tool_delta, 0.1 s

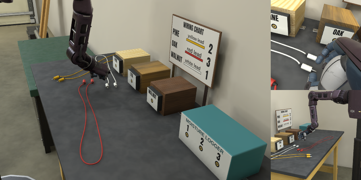R -153 519 1113, -11 88 47, 97 0 23, 11, tips 14 22 90, 15 55 91, 5 37 61, -8 34 55, -18 33 49. Base. Camera 586, 1 46 89, 100 -2 0

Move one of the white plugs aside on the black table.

R494500507500498501503t500499501i499504501m500500501r500500501l500500501
